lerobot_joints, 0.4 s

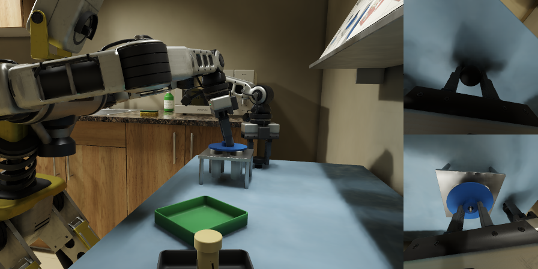R joints 100 -1 -87 76 -94 89 -115, 476 90 929, 26 5 -97, -20 98 0, 31. L joints 107 30 -122 64 -66 76 134, 566 245 842, 0 0 -100, 96 28 0, 42. Torso joints 293. Base. Camera 517 -711 1062, -14 98 -15, 99 14 2
{"right_j1.pos": 100.4, "right_j2.pos": -1.3, "right_j3.pos": -86.9, "right_j4.pos": 75.6, "right_j5.pos": -94.5, "right_j6.pos": 89.2, "right_j7.pos": -114.7, "right_grip.pos": 28, "left_j1.pos": 106.7, "left_j2.pos": 30.3, "left_j3.pos": -122.2, "left_j4.pos": 64.5, "left_j5.pos": -66.0, "left_j6.pos": 75.8, "left_j7.pos": 133.5, "left_grip.pos": 39, "t1.pos": 292.9, "forward.pos": 0.0, "left.pos": 0.0, "turn_left.pos": 0.0}

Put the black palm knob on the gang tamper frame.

{"right_j1.pos": 100.4, "right_j2.pos": -1.3, "right_j3.pos": -86.9, "right_j4.pos": 75.6, "right_j5.pos": -94.5, "right_j6.pos": 89.2, "right_j7.pos": -114.6, "right_grip.pos": 45, "left_j1.pos": 106.7, "left_j2.pos": 30.3, "left_j3.pos": -122.2, "left_j4.pos": 64.5, "left_j5.pos": -66.1, "left_j6.pos": 75.8, "left_j7.pos": 133.5, "left_grip.pos": 28, "t1.pos": 292.9, "forward.pos": -0.2, "left.pos": 0.0, "turn_left.pos": 0.0}
